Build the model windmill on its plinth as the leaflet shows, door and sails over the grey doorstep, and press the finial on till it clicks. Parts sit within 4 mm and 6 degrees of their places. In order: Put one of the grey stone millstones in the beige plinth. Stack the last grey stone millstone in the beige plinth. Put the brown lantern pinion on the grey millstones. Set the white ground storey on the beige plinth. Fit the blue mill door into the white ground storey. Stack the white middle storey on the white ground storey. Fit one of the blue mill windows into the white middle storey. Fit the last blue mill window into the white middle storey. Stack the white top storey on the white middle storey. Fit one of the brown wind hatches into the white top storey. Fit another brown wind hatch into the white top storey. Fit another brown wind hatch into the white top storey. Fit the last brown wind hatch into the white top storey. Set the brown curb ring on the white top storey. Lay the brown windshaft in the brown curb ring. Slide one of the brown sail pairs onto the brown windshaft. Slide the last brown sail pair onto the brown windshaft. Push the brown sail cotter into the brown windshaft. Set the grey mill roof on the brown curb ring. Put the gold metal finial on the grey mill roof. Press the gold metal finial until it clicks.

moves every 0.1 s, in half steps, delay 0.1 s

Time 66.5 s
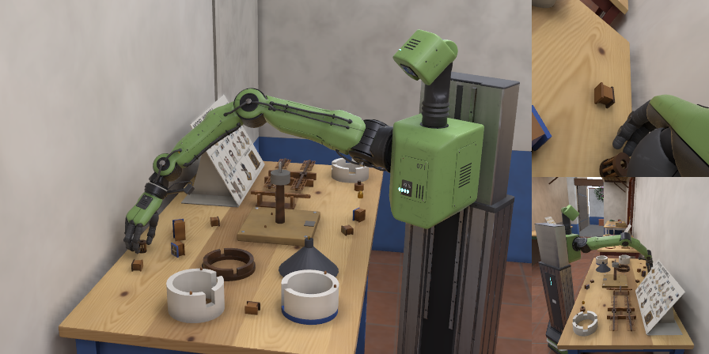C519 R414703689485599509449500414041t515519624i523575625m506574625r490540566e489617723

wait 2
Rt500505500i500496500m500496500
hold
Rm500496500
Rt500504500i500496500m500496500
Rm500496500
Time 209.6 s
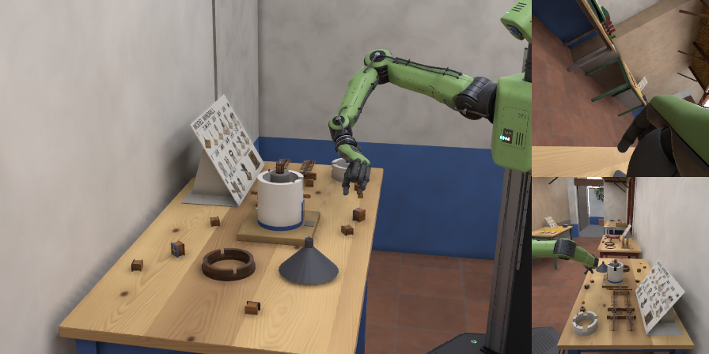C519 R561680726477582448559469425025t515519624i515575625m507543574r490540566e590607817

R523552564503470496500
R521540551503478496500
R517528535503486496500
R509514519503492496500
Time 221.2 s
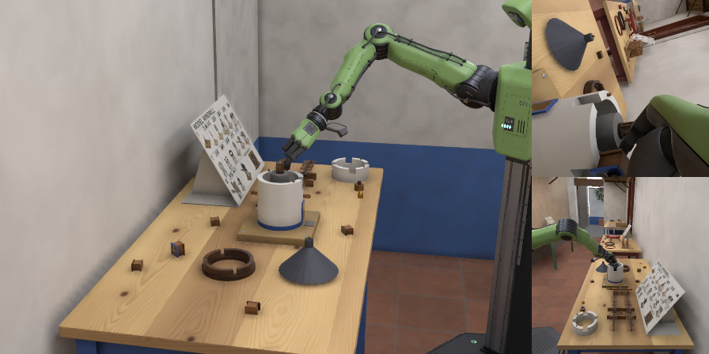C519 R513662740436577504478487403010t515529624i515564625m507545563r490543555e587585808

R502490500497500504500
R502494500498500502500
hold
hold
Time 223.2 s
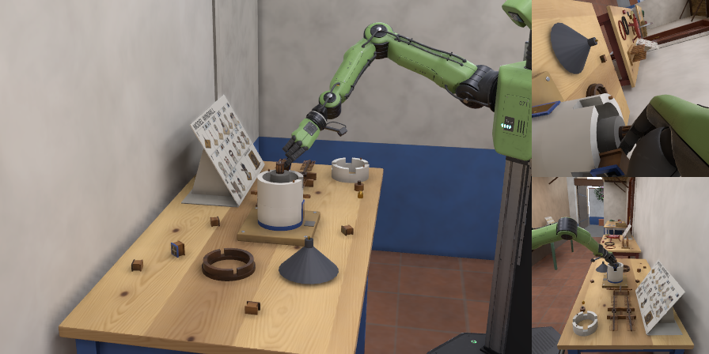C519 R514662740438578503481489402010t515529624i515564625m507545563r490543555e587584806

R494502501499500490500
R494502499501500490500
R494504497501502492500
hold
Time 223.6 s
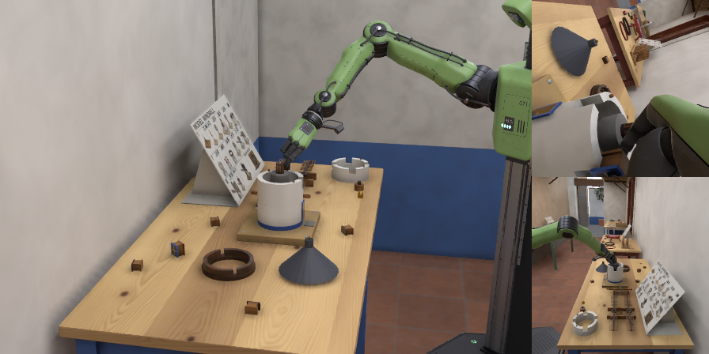C519 R513663740443582503480490402010t515529624i515564625m507545563r490543555e586582803

hold
R500500500500500500500t502511497
hold
hold
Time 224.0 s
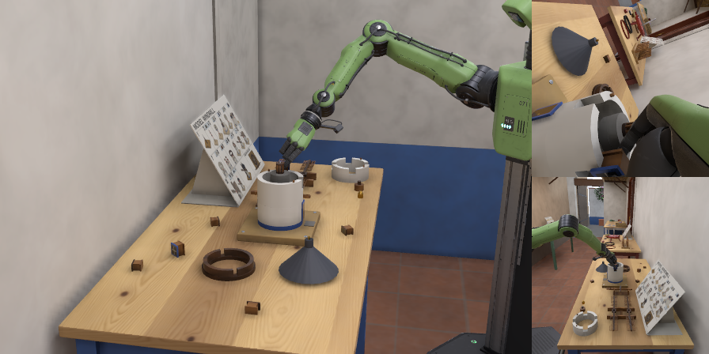C519 R512664740445583504479491403010t515529624i515564625m507545563r490543555e585581801

R500510498e500510498
R500524500e500524498
R500534500e500534498
R498530500e500530498
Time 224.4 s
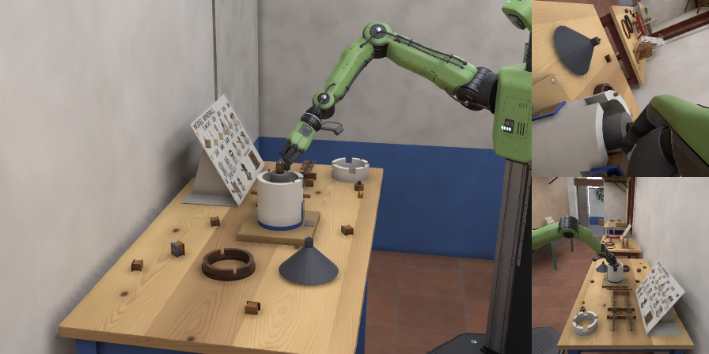C519 R513666740445583504479491403011t515528624i515564625m507545563r490543555e585584801

R500516498
hold
hold
hold
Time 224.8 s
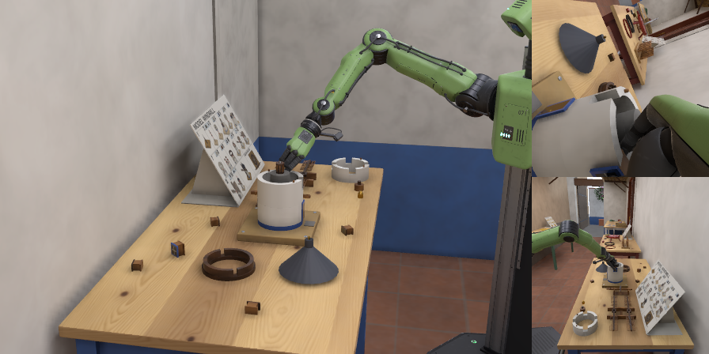C519 R513670740445583504479491403011t515528624i515563625m507545563r490543555e585588802

hold
hold
Rt501507499i501495499
Rt500501500i500499500
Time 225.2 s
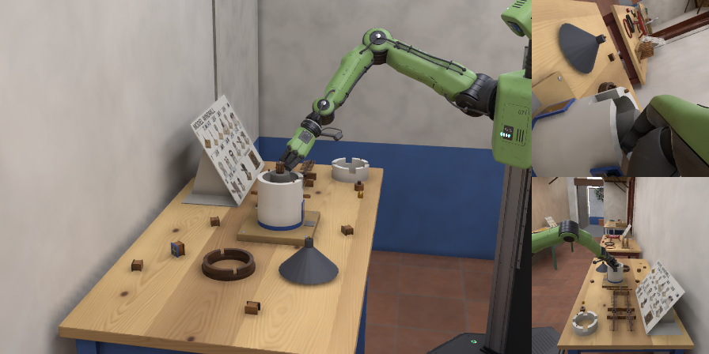C519 R513670740445583504480491403011t515528624i515563625m507545563r490543555e585588802

Rt500499500i500501500
Rt500498500i500503500
Rt500498500
hold
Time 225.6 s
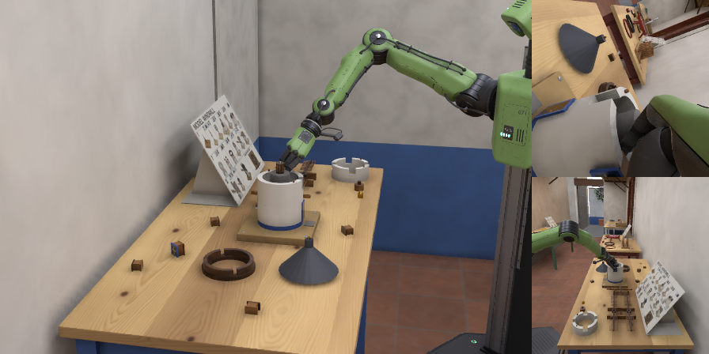C519 R513670740445583504480491403014t515525624i515563625m507545563r490543555e585588802

Ri500503500
Ri500504500
Rt500501499
Rt500501500i499505501
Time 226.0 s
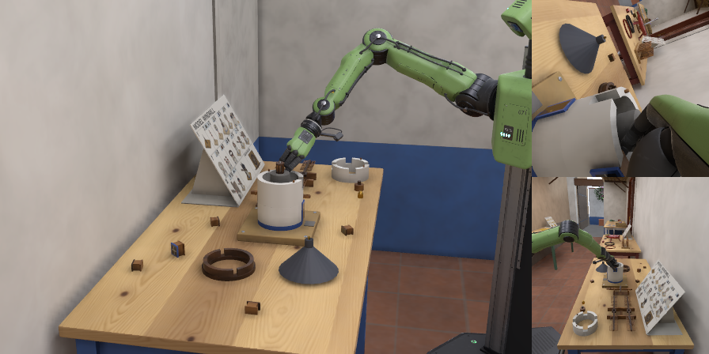C519 R513670740445583504480491403015t515524624i516563625m507545563r490543555e585588802

Ri499505501
Ri499506501
hold
R496500497
R499498496500500500500i499506500
R501492494498498502500
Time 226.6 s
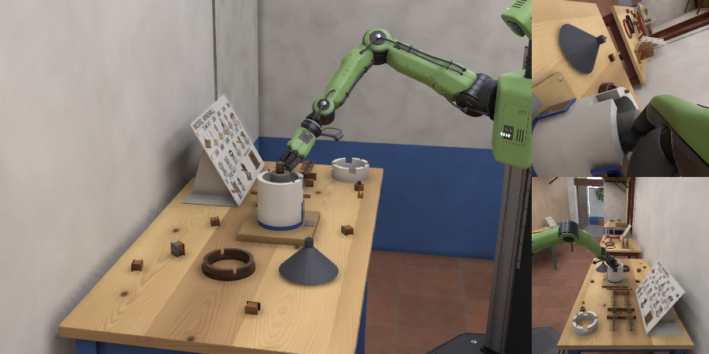C519 R513670740445583503480491403014t515525624i515565625m507545563r490543555e585588802

R505484491494498503500i499507501
R510472487489496505500i499508501
R510472485491496505500
R505482491495498503500t501501499i499509501
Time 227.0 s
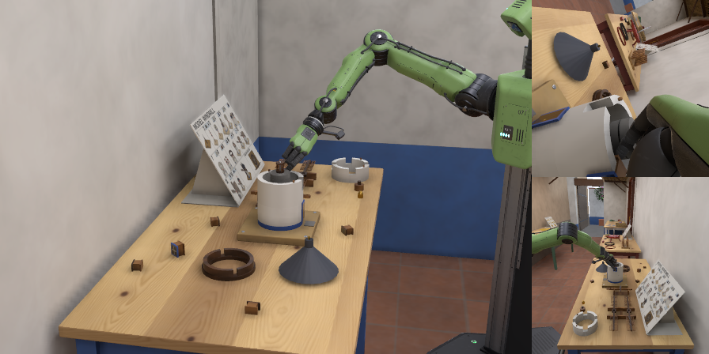C519 R515666738443582497483485403015t515524625i516564625m507545563r490543555e587589806

Ri498508501
hold
R498498498t501503499
Ri498509502
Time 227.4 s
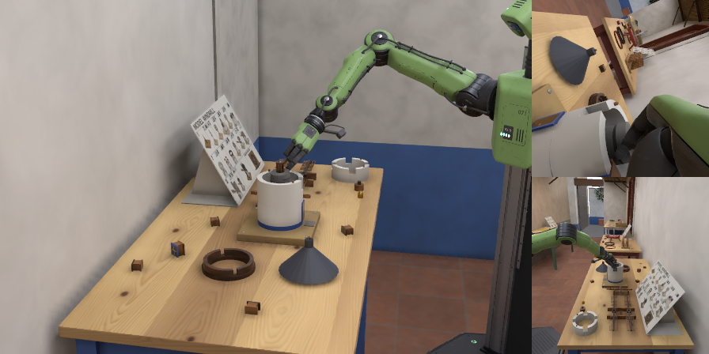C519 R515665738442582496484483403016t515524624i515565624m507545563r490543555e588590807

Rt500503500i498510502
R499496496
R499490496t500504500e500492500
R499478496i498511502e500480500
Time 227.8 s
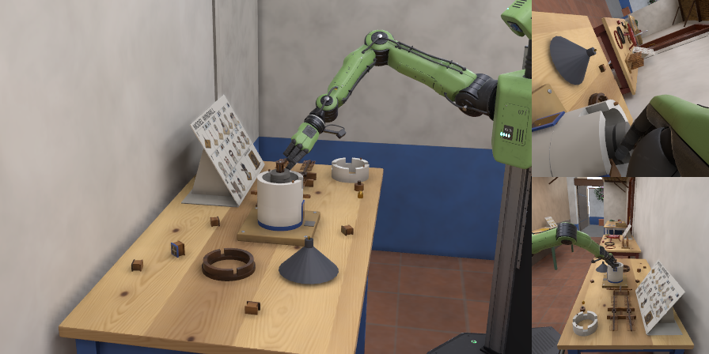C519 R515665737442582496483483403016t515524624i515564625m507545563r490543555e588590807

R498464498e500466502
R498452498t500501500i498512501e502458502
R500446498t500498500i500505500m500500502r500499502e502454502
R502442500i501496499m500499506r500499505e502454502
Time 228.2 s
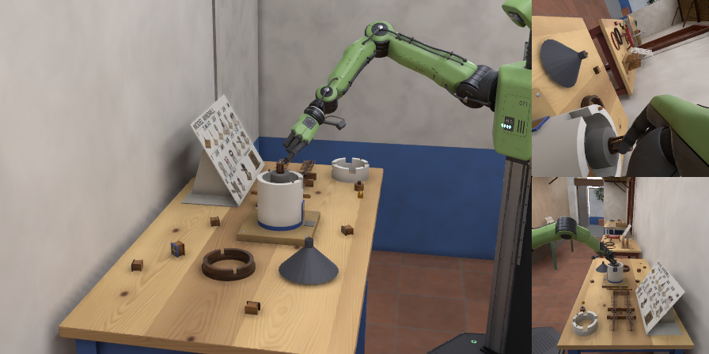C519 R514657737442581496484483403017t515527624i514575626m507545563r490543555e588583807

R502444502i501494499r500499505e502454502
R502450502i501495499m499500506r500499505e500456502
R504452503m499500506r500499505e500456500
R504454503m500500502r500499505e500456500
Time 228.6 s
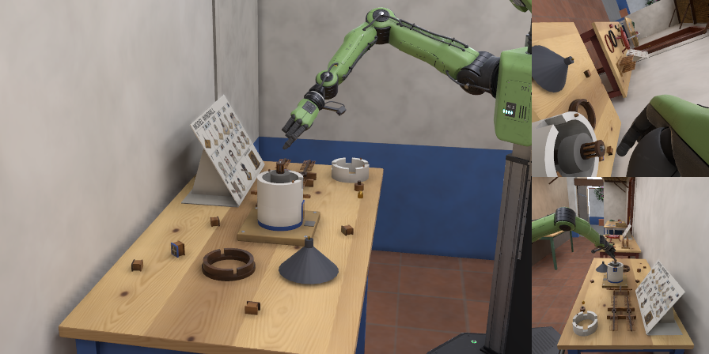C519 R514646737442581495484483403016t515525624i515570625m506544569r490542561e588573807

R504454503m500500502r500499504e500456500
R504454503m500500502e500456500
R504452503e500456500
R502452502m500500502e500456500
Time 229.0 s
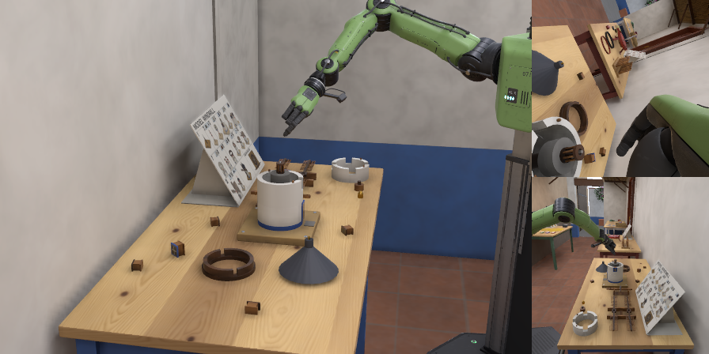C519 R514636737442581495484483403016t515525624i515569625m506543573r490540566e588563807

R502454502e500456500
R504462501e498458500
R504474501e498470500
hold
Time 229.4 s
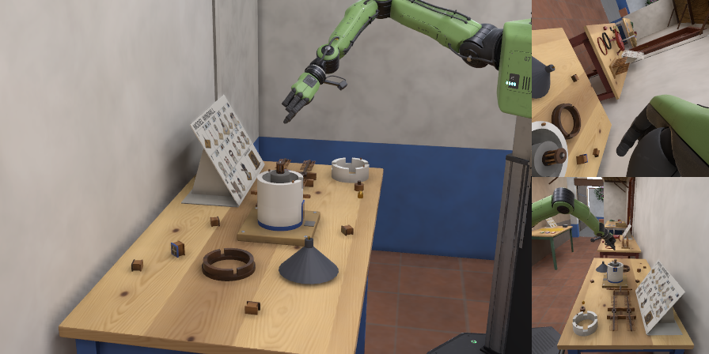C519 R515627737442581496483483403016t515525624i515569625m506543574r490540566e588553807

hold
R498500500
hold
hold
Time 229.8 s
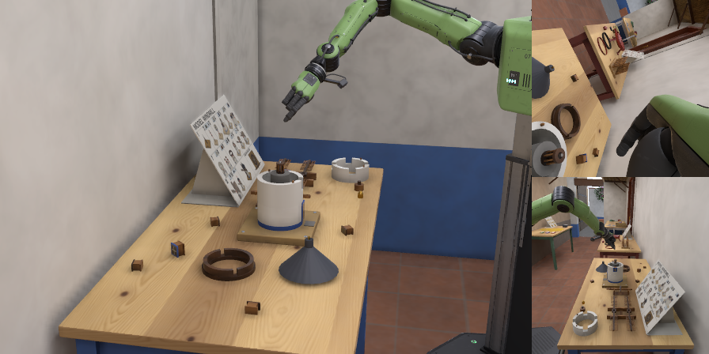C519 R515627737442582496483483403016t515525624i515569625m506543574r490540566e588551807

B500500500
B505500502
B514500506
B524500508
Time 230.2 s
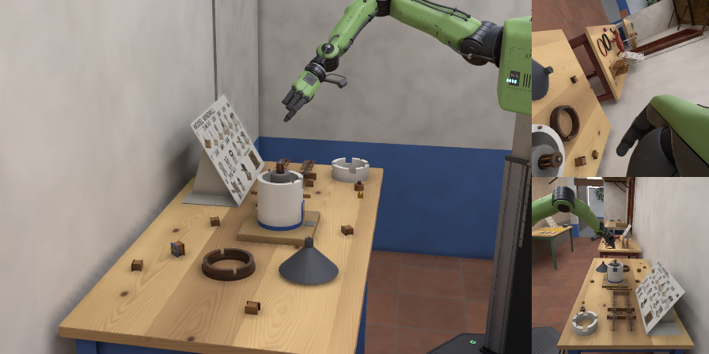C519 R514626734442581495485483403016t515525624i515569625m506543574r490540566e586551806

B535500506
B544500508
B552499512
B558499516
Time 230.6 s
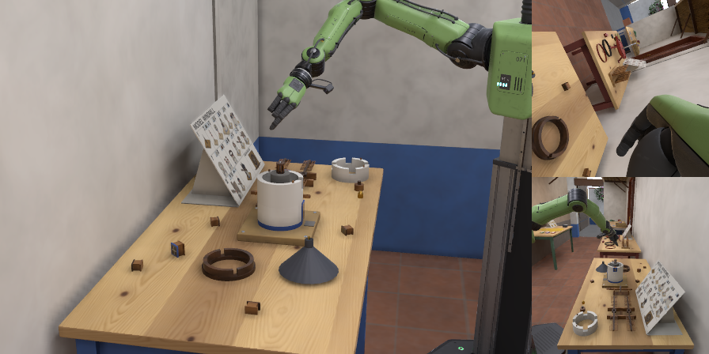C519 R502627713443581492490483402016t515525624i515569625m506543574r490540566e572551790

B564499521
R499500496 B567500526
B568500528
B567500528
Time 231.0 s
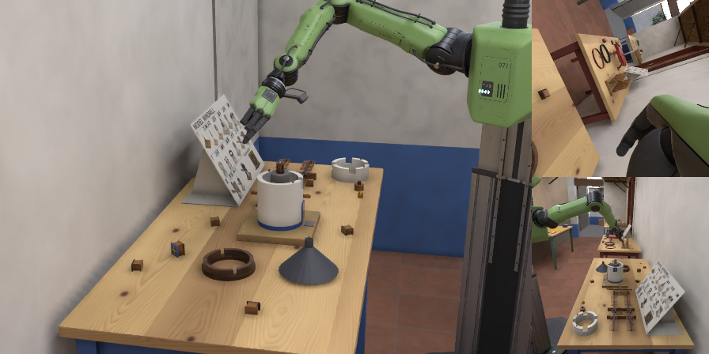C519 R484627680443582488498483401016t515525624i515569625m506543574r490540566e549551764

B565500527
B561500527
B555500526
B547499523
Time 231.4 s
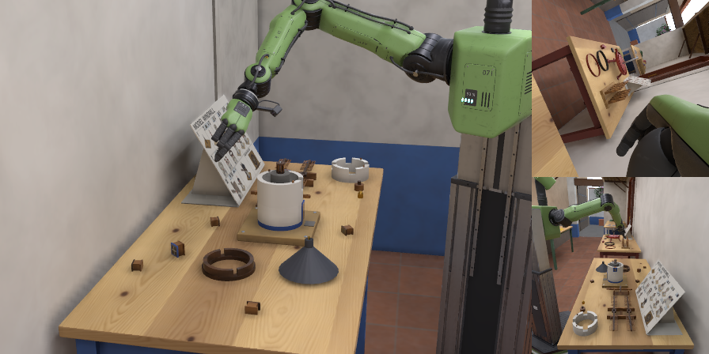C519 R469627645445582483505484401016t515525624i515569625m506543574r490540566e527551733

B539499519
B530499516
B519499513
B508499507
